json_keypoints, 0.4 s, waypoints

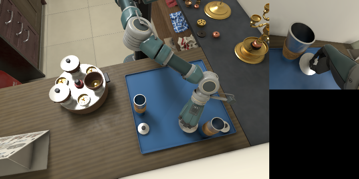R 735 -111 68, 0 0 -100, 65 -76 0, 6, tips 15 31 124, 16 59 125, 7 44 72, -10 41 64, -21 39 58. Base. Camera 825 -373 811, -41 12 -90, 37 93 -5
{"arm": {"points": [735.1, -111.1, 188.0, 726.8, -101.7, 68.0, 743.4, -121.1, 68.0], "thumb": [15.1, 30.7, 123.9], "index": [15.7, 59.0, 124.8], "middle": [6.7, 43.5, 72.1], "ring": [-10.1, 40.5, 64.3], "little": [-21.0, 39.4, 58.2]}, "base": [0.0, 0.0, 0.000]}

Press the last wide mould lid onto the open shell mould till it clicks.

{"arm": {"points": [712.1, -145.9, 288.0, 704.4, -137.2, 168.1, 717.4, -152.4, 167.8], "thumb": [18.1, 57.1, 113.8], "index": [20.8, 34.8, 113.8], "middle": [6.7, 43.5, 68.2], "ring": [-10.0, 40.4, 59.8], "little": [-20.0, 39.4, 55.2]}, "base": [0.0, 0.1, 0.000]}
